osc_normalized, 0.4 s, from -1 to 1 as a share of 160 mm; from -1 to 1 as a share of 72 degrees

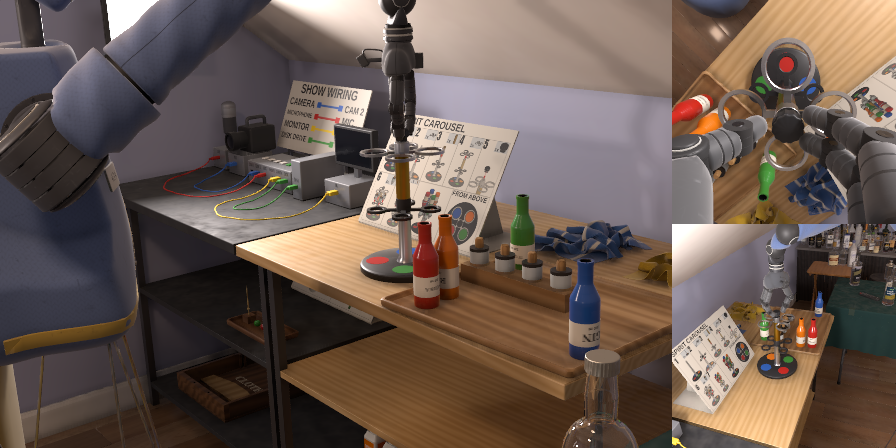R 750 209 312, -1 0 -100, 41 91 0, 33, tips 0 -29 176, 15 28 178, -15 27 178. Base. Camera 169 -1652 663, 22 94 -27, 97 -24 -6

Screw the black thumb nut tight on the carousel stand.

[0.010, 0.001, 0.003, 0.004, -0.003, 0.642, 0.53, 0.000, -0.006, 0.000, 0.000, 0.007, 0.001, 0.000, 0.006, 0.000, 0.000, 0.000, 0.000]
